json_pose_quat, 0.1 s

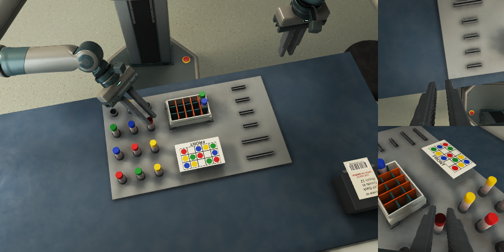R 595 50 881, 43 56 -71, 80 -60 0, 19. L 461 479 1013, 0 0 -100, 14 -99 0, 17. Base. Camera 1053 152 1791, -42 2 -91, 6 100 0
{"right": {"position": [0.595, 0.050, 0.881], "rotation": [0.169, -0.826, -0.413, -0.345], "gripper": 0.019}, "left": {"position": [0.461, 0.479, 1.013], "rotation": [0.002, 0.997, 0.071, -0.003], "gripper": 0.017}, "base": [0.000, 0.000, 0.000]}

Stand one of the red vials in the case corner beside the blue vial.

{"right": {"position": [0.595, 0.050, 0.885], "rotation": [0.169, -0.825, -0.413, -0.345], "gripper": 0.000}}
